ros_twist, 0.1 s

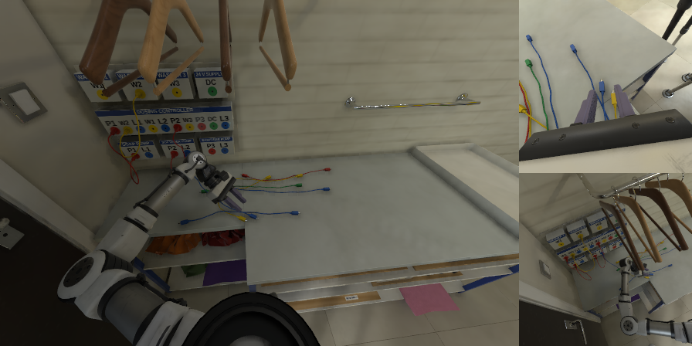R 666 19 83, -32 -63 -70, -90 44 1, 32. Base. Camera 253 -9 607, 74 -8 -67, -11 -99 0

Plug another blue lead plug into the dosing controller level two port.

twist: {linear: {x: 0.010, y: -0.055, z: -0.044}, angular: {x: 0.00, y: -0.02, z: -0.07}}
gripper: {position: 0.032}
cmd_vel: {linear: {x: 0.000, y: 0.000}, angular: {z: 0.00}}
